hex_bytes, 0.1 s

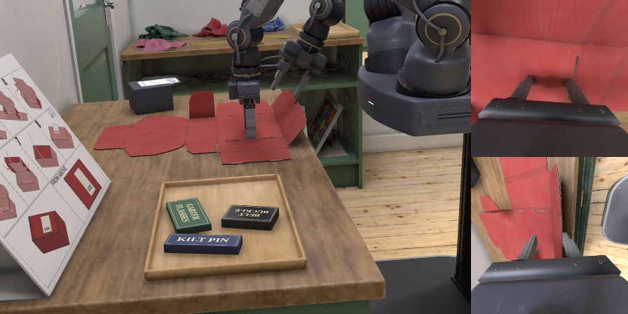R 107 336 1531, -49 87 -2, 87 49 4, 51. L 10 392 1388, 0 100 0, 5 0 -100, 70. Base. Camera 407, -2 31 95, 100 6 0

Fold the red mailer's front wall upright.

80279783578B8067FC8AA8008008008008008005D1800800800
